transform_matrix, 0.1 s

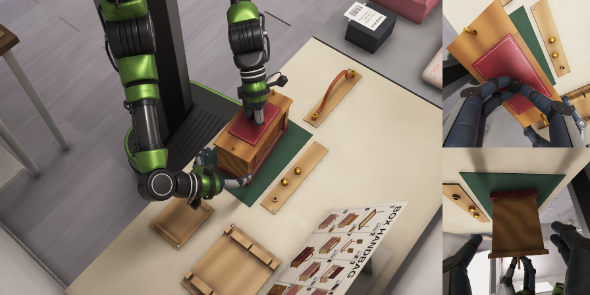R 414 -345 897, 0 81 -59, -100 0 0, 114, tips 0 -66 145, 12 65 146, -12 65 147. L 418 -208 955, 0 0 -100, 73 -68 0, 11, tips 0 14 144, 12 -18 147, -12 -10 145. Base. Camera 763 -846 2039, -29 41 -86, 85 52 -4
right matrix: -0.003 -1.000 0.001 0.414 -0.586 0.003 0.810 -0.345 -0.810 0.002 -0.586 0.897; gripper: 0.114; thumb: 0.000 -0.066 0.145; index: 0.012 0.065 0.146; middle: -0.012 0.065 0.147
left matrix: 0.682 0.732 0.003 0.418 0.732 -0.682 -0.003 -0.208 0.000 0.004 -1.000 0.955; gripper: 0.011; thumb: 0.000 0.014 0.144; index: 0.012 -0.018 0.147; middle: -0.012 -0.010 0.145
base: 0.000 0.000 0.000

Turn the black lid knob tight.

right matrix: -0.003 -1.000 0.001 0.414 -0.586 0.002 0.810 -0.345 -0.810 0.002 -0.586 0.897; gripper: 0.093; thumb: 0.000 -0.053 0.145; index: 0.012 0.052 0.146; middle: -0.012 0.053 0.147
left matrix: 0.688 0.726 0.002 0.419 0.726 -0.688 -0.002 -0.207 0.000 0.003 -1.000 0.954; gripper: 0.000; thumb: 0.000 0.011 0.143; index: 0.012 -0.013 0.145; middle: -0.012 -0.012 0.146
